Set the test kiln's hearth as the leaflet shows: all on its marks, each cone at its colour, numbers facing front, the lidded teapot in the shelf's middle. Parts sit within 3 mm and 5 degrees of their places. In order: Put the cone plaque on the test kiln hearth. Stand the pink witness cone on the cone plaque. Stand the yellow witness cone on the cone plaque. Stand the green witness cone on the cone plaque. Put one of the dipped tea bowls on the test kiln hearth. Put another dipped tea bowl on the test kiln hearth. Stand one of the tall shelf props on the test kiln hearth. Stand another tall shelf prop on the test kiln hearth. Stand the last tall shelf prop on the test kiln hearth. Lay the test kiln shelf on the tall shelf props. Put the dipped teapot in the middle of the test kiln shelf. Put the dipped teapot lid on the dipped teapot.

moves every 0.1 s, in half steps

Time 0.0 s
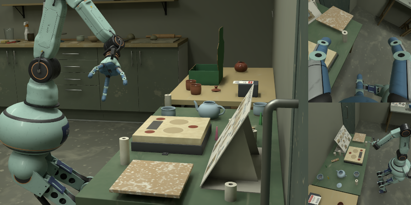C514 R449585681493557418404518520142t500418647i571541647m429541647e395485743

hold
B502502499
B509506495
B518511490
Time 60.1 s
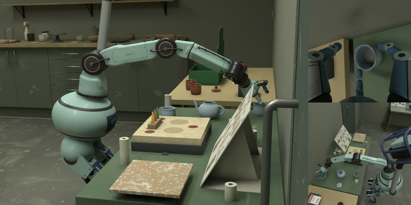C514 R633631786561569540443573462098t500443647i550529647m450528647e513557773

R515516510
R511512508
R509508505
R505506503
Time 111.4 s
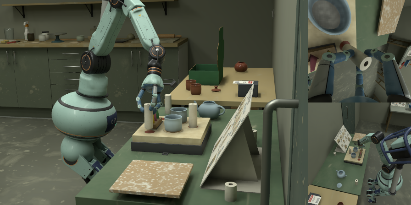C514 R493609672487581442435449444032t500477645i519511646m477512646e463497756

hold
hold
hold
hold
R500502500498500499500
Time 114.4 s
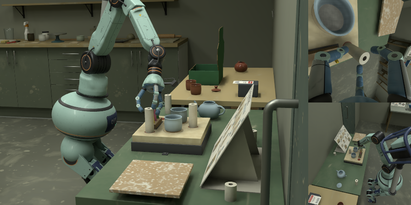C514 R495607675489580441434450444062t500461647i534520647m466519647e463496758

R529442531496486500500
R543442534494474499500
R556450540493460501500
R563464548494450503500
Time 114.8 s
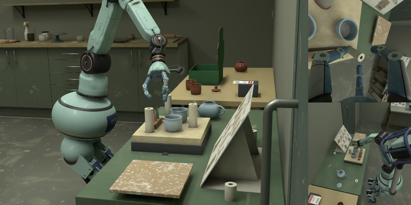C514 R503597682501577437446447435062t500461646i534520647m466520647e457490768

R556478561495444504500
R548488572496438507500
R536496578498438508500
R529502578500438509500
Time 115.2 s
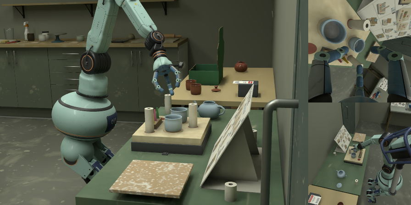C514 R515593697525576440482443420062t500461646i534520647m466520647e450486776

R524504576499440511500
R522506575499440511500
R519508575499438511500
R516508574497438510500
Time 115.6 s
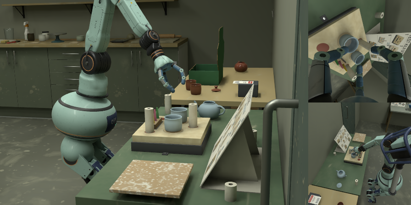C514 R520594715543578454524441423062t500461646i534520647m466520647e444484781

R514510568496444507500
R512510560495450504500
R511512557495450502500
R512512565493444501500
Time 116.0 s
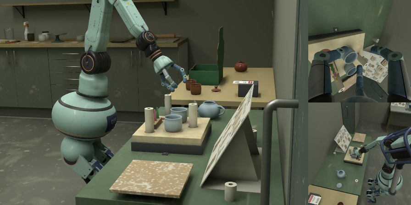C514 R523595729555578471555440441062t500461646i534520647m466520647e441483783

R511512571493440501500
R511514574495438502500
R510516575497438501500
R506516575499438502500
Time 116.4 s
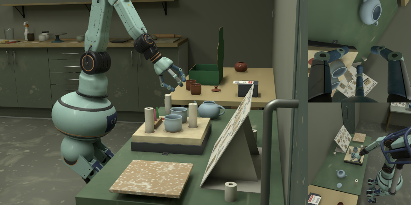C514 R526598748563578498576438479062t500461646i534520647m466520647e441483783

R503518576499438502500
R501520575501438503500
R499522576503438504500
R497522575504438505500
